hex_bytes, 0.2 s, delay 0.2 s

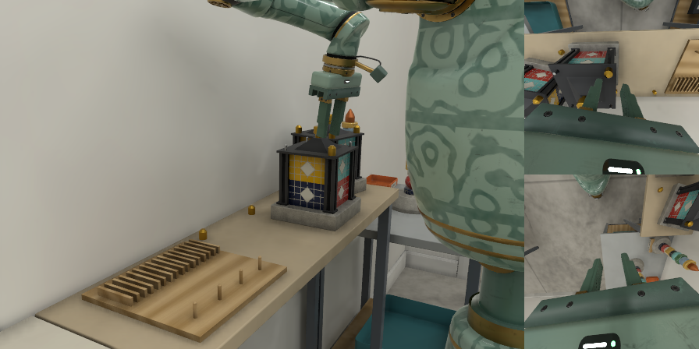R 500 7 1185, -1 100 1, -94 -1 34, 34. L 139 164 1012, -11 99 11, -71 0 -71, 34. Base. Camera 379, 0 25 97, 100 0 0

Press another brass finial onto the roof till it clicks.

800800800800800800AFD7359AC9657DB78A7A7B1F800800800
